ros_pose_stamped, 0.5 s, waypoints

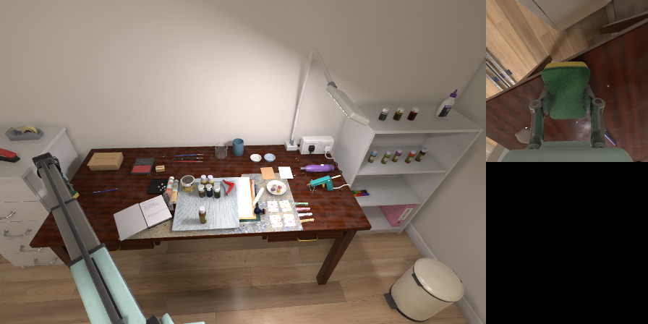R 858 609 21, 0 0 -100, 90 -43 0, 50. Base. Camera -89 -188 1004, 75 -11 -65, -11 -99 3
pose: {position: {x: 0.8577, y: 0.6091, z: 0.0206}, orientation: {x: 0.846, y: 0.533, z: 0.001, w: 0.001}}
gripper: {position: 0.0503}
base: {forward: 0.0000, left: 0.0000, turn_left: 0.000}

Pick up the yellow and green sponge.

pose: {position: {x: 0.8525, y: 0.6043, z: 0.0498}, orientation: {x: 0.846, y: 0.533, z: 0.000, w: 0.001}}
gripper: {position: 0.0489}
